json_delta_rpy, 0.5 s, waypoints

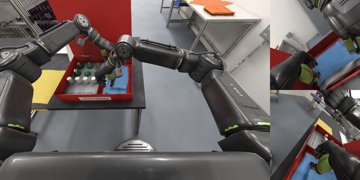R 398 140 80, -1 0 -100, 2 100 0, 22, tips 15 29 124, 21 65 125, 4 66 125, -13 65 122, -28 68 109. L 571 139 82, 0 -1 -100, 1 100 -1, 22, tips 15 -28 124, 21 -65 125, 4 -65 125, -13 -66 122, -28 -67 109. Base. Head 0 55. Camera 96 2 470, 57 0 -82, 0 -100 0

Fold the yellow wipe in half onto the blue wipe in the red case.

{"right": {"position": {"x": -10.6, "y": -53.5, "z": 59.1}, "rotation": {"roll": 0.0, "pitch": 0.1, "yaw": 0.0}, "thumb": {"thumb_x": -0.2, "thumb_y": -0.4, "thumb_z": -0.3}, "index": {"index_x": 0.0, "index_y": -0.1, "index_z": 0.0}, "middle": {"middle_x": 0.0, "middle_y": -0.1, "middle_z": 0.0}, "ring": {"ring_x": 0.1, "ring_y": -0.1, "ring_z": 0.8}, "little": {"little_x": 0.0, "little_y": 0.1, "little_z": 0.0}}, "left": {"position": {"x": -11.2, "y": -53.6, "z": 58.4}, "rotation": {"roll": 0.1, "pitch": 0.1, "yaw": -0.1}, "thumb": {"thumb_x": -0.2, "thumb_y": 0.4, "thumb_z": 0.1}, "index": {"index_x": 0.0, "index_y": 0.2, "index_z": 0.0}, "middle": {"middle_x": 0.0, "middle_y": 0.2, "middle_z": -0.1}, "ring": {"ring_x": 0.0, "ring_y": -0.5, "ring_z": -0.5}, "little": {"little_x": 0.1, "little_y": -0.2, "little_z": 0.0}}, "base": {"forward": 0.0, "left": -0.2, "turn_left": 0.0}, "head": {"pan": 0.1, "tilt": -0.1}}
